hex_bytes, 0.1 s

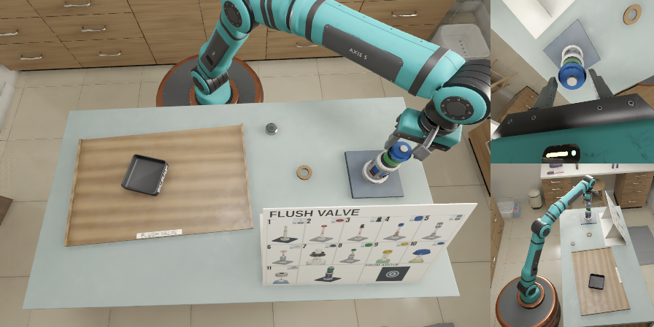R 366 619 278, 0 100 -1, -93 0 37, 60. Base. Camera 1688, -3 93 37, 100 3 0

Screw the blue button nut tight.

7FF8028097FB7FF55874E800800800
